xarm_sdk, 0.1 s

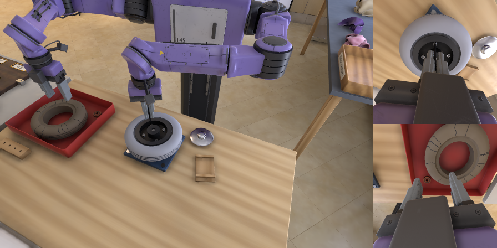R 431 -420 171, 0 0 -100, 0 -100 0, 56. L 421 -101 146, 0 0 -100, -33 95 0, 8. Base. Camera 888 120 637, -67 -13 -73, -21 98 2
right.set_servo_cartesian([430.6, -420.0, 171.3, -180.0, -0.2, 0.1])
right.set_gripper_position(511)
left.set_servo_cartesian([420.8, -100.6, 145.5, 179.8, -0.1, -160.9])
left.set_gripper_position(73)
base.move(0.0, 0.0, 0.0)

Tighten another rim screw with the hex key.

right.set_servo_cartesian([430.2, -419.9, 171.3, -180.0, -0.2, 0.1])
left.set_servo_cartesian([420.8, -103.9, 144.3, 180.1, -0.4, -202.0])
left.set_gripper_position(0)
